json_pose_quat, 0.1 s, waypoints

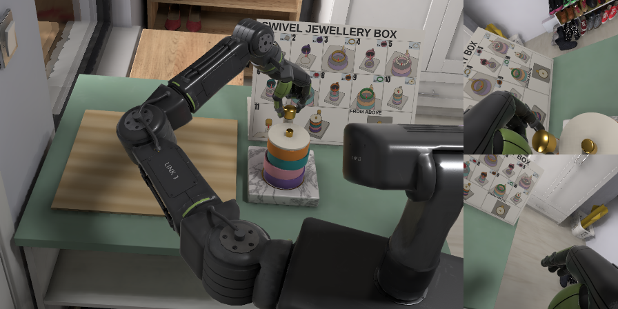R 381 -142 321, 0 0 -100, 100 0 0, 96, tips 15 -12 123, 21 106 124, 4 106 125, -13 107 122, -28 104 102. L 573 253 178, 0 0 -100, -71 70 0, 14, tips 16 -28 124, 15 -70 125, 7 -43 64, -9 -40 58, -22 -40 53. Base. Camera -504 105 951, 74 19 -65, 30 -95 7
{"right": {"position": [0.381, -0.142, 0.321], "rotation": [0.000, -0.707, -0.707, 0.001], "gripper": 0.096, "thumb": [0.015, -0.012, 0.123], "index": [0.021, 0.106, 0.124], "middle": [0.004, 0.106, 0.125], "ring": [-0.013, 0.107, 0.122], "little": [-0.028, 0.104, 0.102]}, "left": {"position": [0.573, 0.253, 0.178], "rotation": [0.000, -0.388, 0.922, 0.001], "gripper": 0.014, "thumb": [0.016, -0.028, 0.124], "index": [0.015, -0.070, 0.125], "middle": [0.007, -0.043, 0.064], "ring": [-0.009, -0.040, 0.058], "little": [-0.022, -0.040, 0.053]}, "base": [0.000, 0.000, 0.000]}

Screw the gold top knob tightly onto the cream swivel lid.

{"right": {"position": [0.382, -0.142, 0.321]}, "left": {"position": [0.573, 0.251, 0.178], "rotation": [0.002, -0.573, 0.820, -0.001], "gripper": 0.013, "index": [0.015, -0.067, 0.125], "ring": [-0.010, -0.040, 0.058], "little": [-0.021, -0.040, 0.053]}}
